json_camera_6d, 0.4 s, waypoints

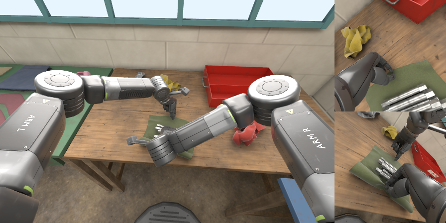R -5 139 603, 2 60 80, 22 -78 59, 0, tips 16 34 124, 21 46 124, 5 44 124, -13 58 120, -27 49 109. L 32 24 717, 13 86 48, -24 50 -83, 0, tips 15 -36 124, 16 -56 125, 6 -44 74, -10 -40 66, -21 -39 59. Base. Head 4 46. Camera 1373, 0 -66 -75
{"right": {"position": [-0.005, 0.139, 0.603], "rotation": [-0.976, -0.162, 0.146, 0.217, -0.781, 0.586], "gripper": 0.000, "thumb": [0.016, 0.034, 0.124], "index": [0.021, 0.046, 0.124], "middle": [0.005, 0.044, 0.124], "ring": [-0.013, 0.058, 0.120], "little": [-0.027, 0.049, 0.109]}, "left": {"position": [0.032, 0.024, 0.717], "rotation": [0.961, 0.007, -0.277, -0.243, 0.502, -0.830], "gripper": 0.000, "thumb": [0.015, -0.036, 0.124], "index": [0.016, -0.056, 0.125], "middle": [0.006, -0.044, 0.074], "ring": [-0.010, -0.040, 0.066], "little": [-0.021, -0.039, 0.059]}, "base": [0.000, 0.000, 0.000], "head": [0.070, 0.804]}

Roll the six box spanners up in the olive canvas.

{"right": {"position": [-0.005, 0.142, 0.603], "rotation": [-0.976, -0.161, 0.148, 0.218, -0.780, 0.587], "gripper": 0.000, "thumb": [0.018, 0.053, 0.117], "index": [0.020, 0.036, 0.120], "middle": [0.005, 0.041, 0.122], "ring": [-0.013, 0.058, 0.120], "little": [-0.027, 0.049, 0.109]}, "left": {"position": [0.031, 0.024, 0.719], "rotation": [0.961, 0.008, -0.278, -0.243, 0.509, -0.826], "gripper": 0.006, "thumb": [0.015, -0.036, 0.124], "index": [0.014, -0.069, 0.127], "middle": [0.006, -0.043, 0.075], "ring": [-0.010, -0.040, 0.067], "little": [-0.021, -0.039, 0.059]}, "base": [0.000, 0.000, 0.000], "head": [0.072, 0.804]}
